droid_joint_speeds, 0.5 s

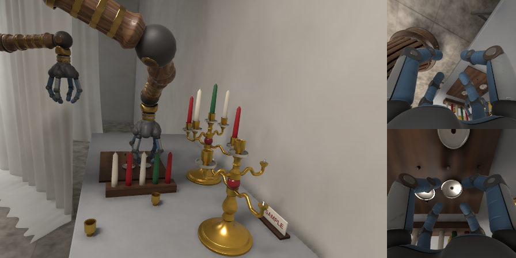R joints 26 71 -112 82 73 -67 133, 679 -77 59, -1 0 -100, 34 -94 0, 68, tips 0 -44 179, 43 0 179, 0 44 179, -44 0 179. L joints 84 66 -100 132 66 -98 -83, 471 362 258, 0 0 -100, 66 75 0, 59, tips 0 40 179, 39 0 179, 0 -39 179, -39 0 179. Torso joints 466. Camera 93 -936 468, 69 68 -24, 71 -69 11

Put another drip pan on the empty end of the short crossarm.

[-0.01, -0.01, 0.00, -0.02, -0.01, 0.01, -0.01, 0.65, 0.000, 0.000, 0.000, 0.000, 0.000, 0.000, 0.000, 0.000, 0.000, 0.000, 0.000, 0.000, 0.00, 0.00, 0.00, 0.00, 0.00, 0.00, 0.00, 0.70, 0.000, 0.000, 0.000, 0.000, 0.000, 0.000, 0.000, 0.000, 0.000, 0.000, 0.000, 0.000, 0.000]
